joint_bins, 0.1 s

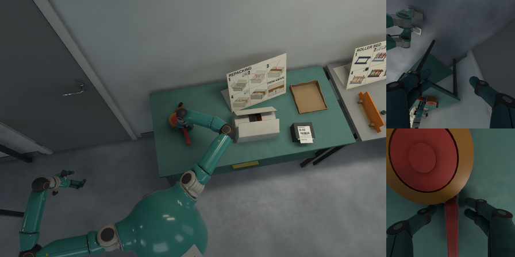R joints 82 99 -65 109 -83 75 -43, 453 -408 31, 0 1 -100, -26 -96 -1, 50, tips 0 -34 146, 12 33 147, -12 33 147. L joints 108 100 -62 112 -58 78 61, 467 264 229, 15 -40 -91, 94 35 0, 69, tips 0 43 146, 12 -43 146, -12 -43 146. Torso joints 390. Base. Camera -151 -134 1595, 34 -19 -92, -55 -83 -3

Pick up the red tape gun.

128 128 128 128 128 128 128 82 128 128 128 128 128 128 128 128 128 128 128 128 128 128 128 128 140 128 128 128 128 128 128 128 128 128 128 128 128 128
